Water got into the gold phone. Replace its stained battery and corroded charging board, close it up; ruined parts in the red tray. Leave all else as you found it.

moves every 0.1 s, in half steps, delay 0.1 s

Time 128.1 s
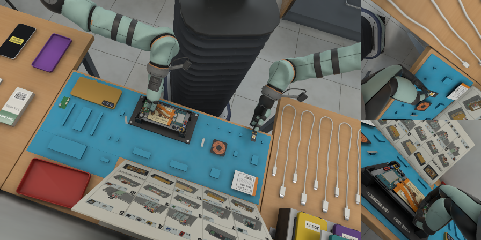C568 R491671329498600492470492405000t514534590i516547592m506537559e429610375 L571670310457506410505401491000t514465604i515456605m505462552e641593346

hold
hold
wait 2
R501498504500502500500
R501496506500504500500t501498500i500501500m500500501
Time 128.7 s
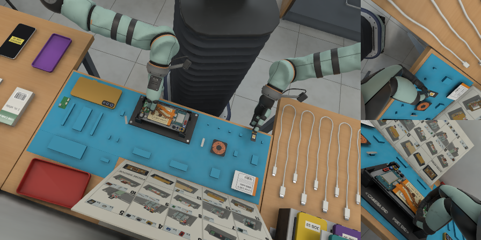C568 R491670329498600492470491405000t514534590i516546591m506537559e429610376 L572670310457506410505401491000t514465604i515456605m505462552e641593346

Rt500495501i499504501m500500502
R501498504t500494501i499505501m500499503
R501500504m500500502
R502502502t500497500m500500502
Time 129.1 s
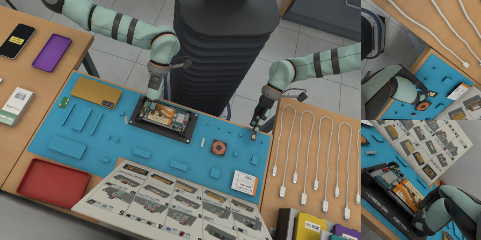C568 R491670329497600492468492406001t514530591i515550592m506536561e429611376 L572670310457506410505401491000t514465604i515456605m505462552e641593346

R502502502
R500502502
hold
R500500502
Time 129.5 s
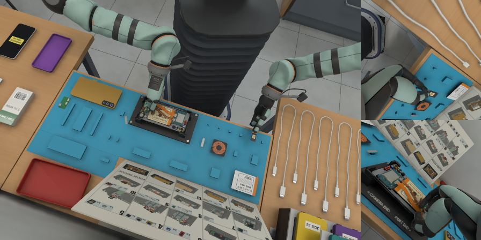C568 R491671329497600492468492406003t514528590i515551592m506536563e430611376 L572670310457506410505401491000t514465604i515456605m505462552e641593346

hold
hold
R500498502
hold
Lt501492497i501510496
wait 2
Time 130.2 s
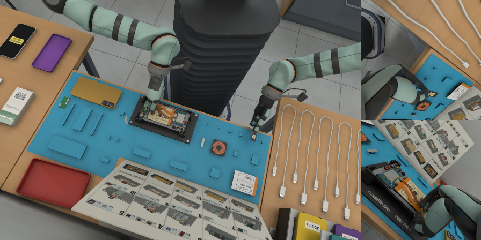C568 R491672329497600492468491406003t514528590i515551592m506536563e430612376 L572670310457506410505401491000t514465604i515456605m505462552e641593346

hold
R500500502
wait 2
Rt500504500i500498500
R500498502t500506500i500495500
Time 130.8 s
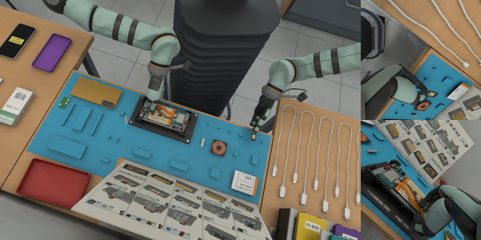C568 R491672329497600492468491406003t515528590i515551591m506536563e430612376 L572670310457506410505401491000t514465604i515456605m505462552e641593346

hold
Rt500501500i500497500
Rt500500499i500499499m500500499
Rm500500498
Rm500500497
hold
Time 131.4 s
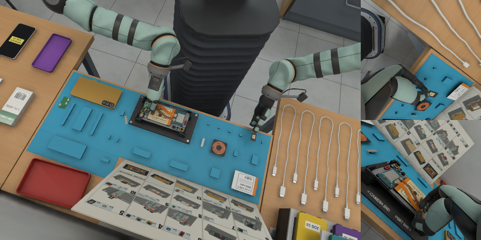C568 R491672329497600492468491406000t514531590i515549591m506536560e430612376 L571670310457506410505401491000t514465604i515456605m505462552e641593346

R500498502m500500498
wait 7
R500496502
R500494502
R500490502
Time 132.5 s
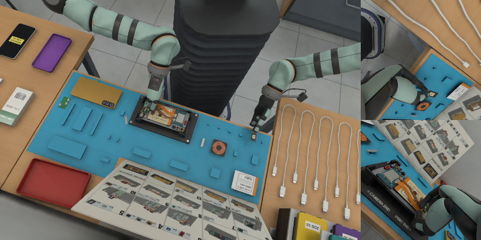C568 R491671329497600492468492406000t514531590i515549591m506536559e430611376 L571670310457506410505401491000t514465604i515456605m505462552e641593346

R500490502
R500492502t500501500
hold
Ri500499500
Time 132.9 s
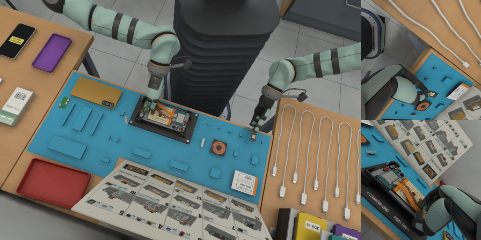C568 R491670329497600492468492406000t514531590i515549591m506536559e429611376 L571670310457506410505401491000t514465604i515456605m505462552e641593346

hold
Ri500498499
Rt500502499m500500499
hold
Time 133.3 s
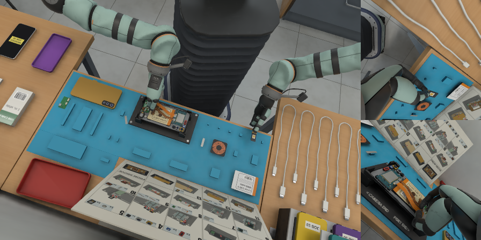C568 R491670329497600492468492406000t514531590i515548591m506536559e429611376 L571670310457506410505401491000t514465604i515456605m505462552e641593346

hold
hold
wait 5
R500494500
R500492500
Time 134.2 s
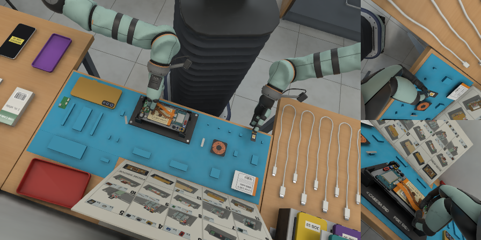C568 R491670329497600492468492406000t514531590i515548591m506536558e429611376 L571670310457506410505401491000t514465604i515456605m505462552e641593346

R500490502
hold
R502494502
hold
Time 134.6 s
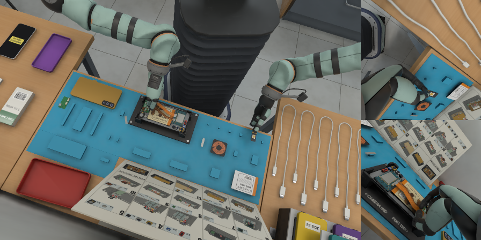C568 R491669329497600492468492406000t514531590i515548591m506536558e429611376 L571670310457506410505401491000t514465604i515456605m505462552e641593346

R500496502
hold
hold
R500496502500498498500
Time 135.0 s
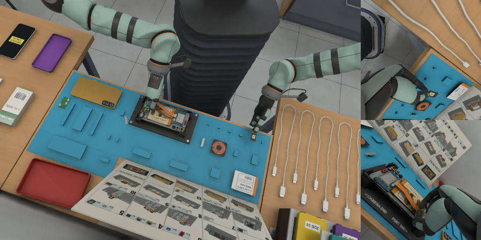C568 R491669329497600492468492406000t514532590i515548591m506536558e429611376 L571670310457506410505401491000t514465604i515456605m505462552e641593346

R498494502499496496500m500500499
R497492503499494494500
R497492503499492494500
R496492501499492494500
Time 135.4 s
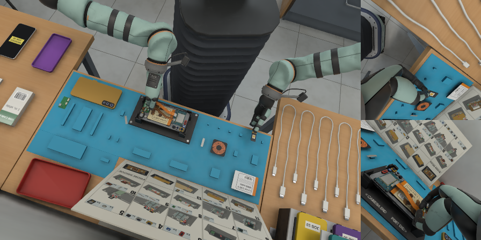C568 R490668329502600491472492404000t514532590i515548591m506536557e426607377 L571670310457506410505401491000t514465604i515456605m505462552e641593346

R496492501498492492500
R496490501498492492500
R497492503499492494500
R496492501499492494500i500499500
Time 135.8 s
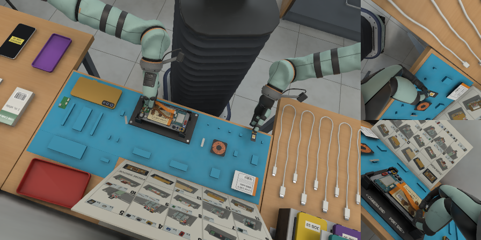C568 R489667329507599490478492403000t514532590i515548591m506536557e423602377 L571670310457506410505401491000t514465604i515456605m505462552e641593346

R494492501501494494500
R487494499501496494500
R479496497499496496500e486466501
R464496496e482458504
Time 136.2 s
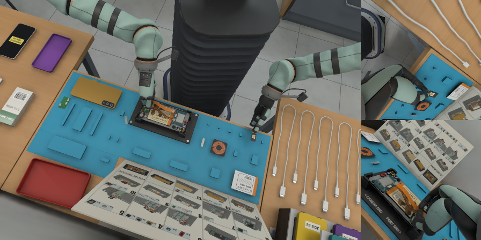C568 R487666329512599491482493402000t514532590i515547591m506536557e420595378 L571670310457506410505401491000t514465604i515456605m505462552e641593346

R451496493
R440496489i500499500
R429496487
R421498487
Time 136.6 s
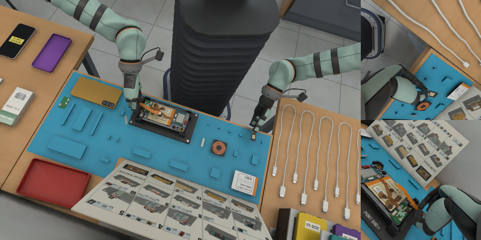C568 R473666326512599491482493402000t514532589i516547591m506536557e416584381 L571670310457506410505401491000t514465604i515456605m505462552e641593346

R419498486t500501500i500499499
R419498486
R419498486
R421500487
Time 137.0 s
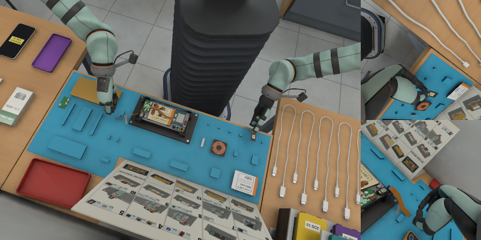C568 R455666322512599491482493402000t514533589i516546590m506536557e414574385 L571670310457506410505401491000t514465604i515456605m505462552e641593346

R426504488t500500501i500499501m499500505e497476507
R457502493t500503501i500497501e500490500
R487498499e501496496
Rt500501500i500499500e501500496
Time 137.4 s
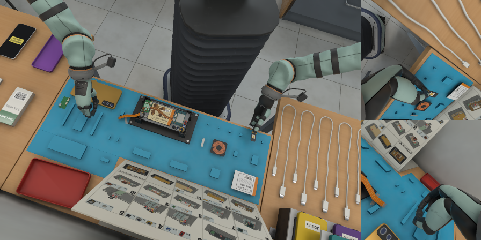C568 R444667320512599491482493402000t514535591i516545592m505536561e413570386 L571670310457506410505401491000t514465604i515456605m505462552e641593346

Rt501502499i501497499m500501499
Rm500500498
hold
R511500502499502496500t500500499i500500499
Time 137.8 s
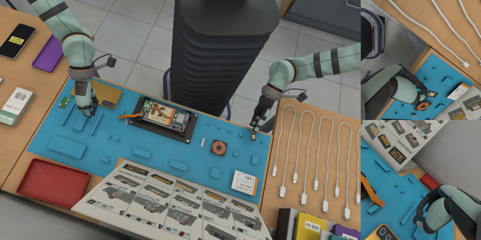C568 R445667320512599491482493402000t515535591i516544592m505536560e413570386 L571670310457506410505401491000t514465604i515456605m505462552e641593346

R523502501500502492500t500496500i499505500m500500501
R535502500501504485500t500491501i499509500m500500502
R545504500500506482500t500491500i499509500
R551506501500506480500i499506500m500500502
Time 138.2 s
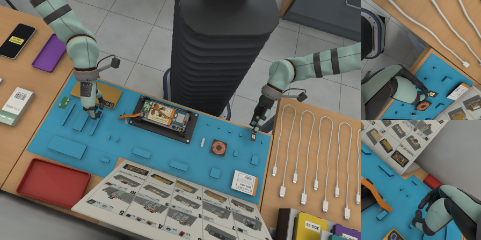C568 R452669320522597490478495403003t515528591i515551592m505536561e413574385 L571670310457506410505401491000t514465604i515456605m505462552e641593346

R554506502501506479500
R553506500501506479500
R553506498500506480500
R547508500499504486500
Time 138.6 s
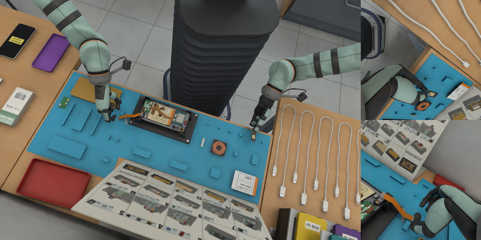C568 R464671320536593490473500404007t515525590i515554592m505536563e414581385 L571670310457506410505401491000t514465604i515456605m505462552e641593346

R537508502500502492500
R523504501
R511500502
hold
